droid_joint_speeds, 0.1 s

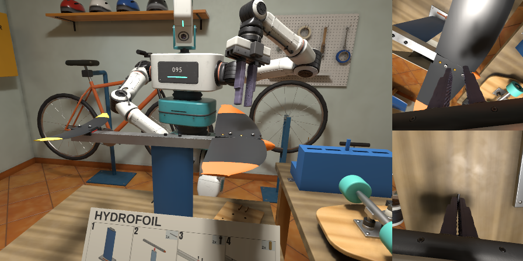R joints 69 -9 -111 66 -103 66 -12, 388 94 43, 0 0 -100, 100 6 0, 4. L joints 113 71 -81 108 -86 102 -93, 453 373 484, 32 2 -95, -73 64 -23, 24. Torso joints 379. Base. Camera 1127 520 588, -88 -38 -27, -40 92 1

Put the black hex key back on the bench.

[0.00, 0.00, 0.00, 0.00, 0.00, 0.00, -0.01, 1.00, -0.01, 0.02, 0.00, -0.07, -0.09, 0.04, -0.02, 0.81, 0.000, 0.000, 0.000, 0.00]
